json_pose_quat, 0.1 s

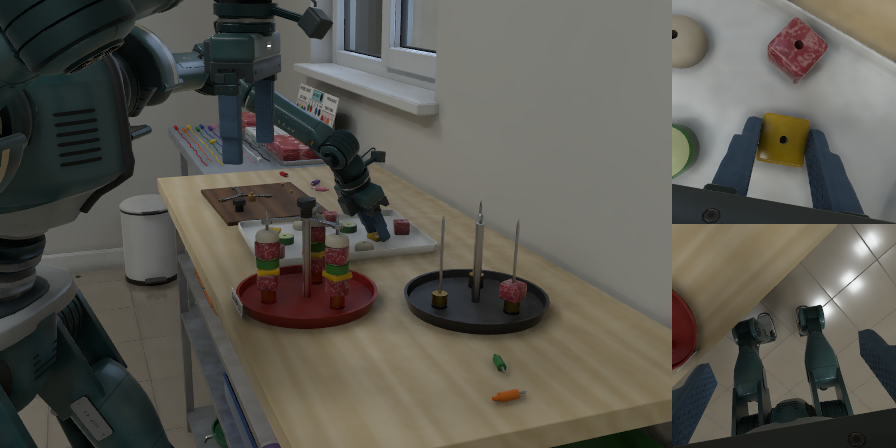R 346 -69 333, 0 0 -100, 0 -100 0, 110. L 403 595 20, 33 33 -88, 70 -71 -1, 35. Base. Camera 603 -874 499, -18 94 -30, 98 19 0
{"right": {"position": [0.346, -0.069, 0.333], "rotation": [0.000, -1.000, 0.000, 0.000], "gripper": 0.110}, "left": {"position": [0.403, 0.595, 0.020], "rotation": [0.096, -0.899, -0.367, -0.220], "gripper": 0.035}, "base": [0.000, 0.000, 0.000]}

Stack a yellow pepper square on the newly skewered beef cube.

{"left": {"gripper": 0.031}}
